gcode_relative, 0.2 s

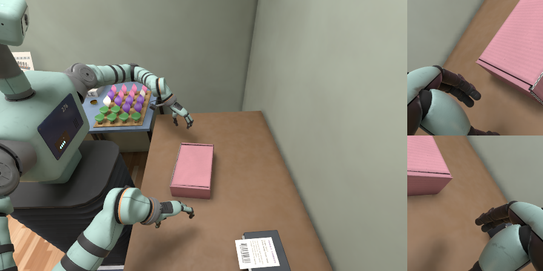R 443 -218 138, 0 0 -100, 94 34 0, 81, tips 13 -10 103, 18 89 104, 3 90 105. L 444 232 133, 0 -1 -100, -94 35 -1, 46, tips 13 -10 104, 17 -69 105, 3 -69 106. Base. Camera 534 -479 725, 1 73 -68, 100 -3 -1

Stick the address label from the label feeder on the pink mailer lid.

T1 G91 G1 X-1.6 Y-3.1 Z0.0 A0.2 B-0.1 C0.0 S80.6
T2 G91 G1 X-1.6 Y-3.1 Z1.5 A0.2 B-0.1 C0.0 S46.4
M100 (base) -10.6 -41.6 4.9
